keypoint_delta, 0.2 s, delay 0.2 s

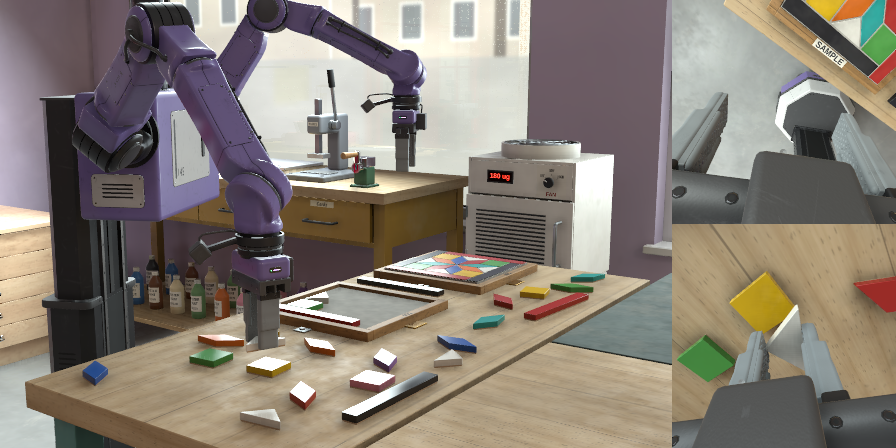R -111 384 1263, 0 100 0, 51 0 -86, 31. L 157 221 2058, 0 100 0, -22 0 -98, 94. Base. Camera 445, 0 17 99, 100 1 0

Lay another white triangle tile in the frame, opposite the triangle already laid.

R568500607499499493503499508 L500500500 B500500500
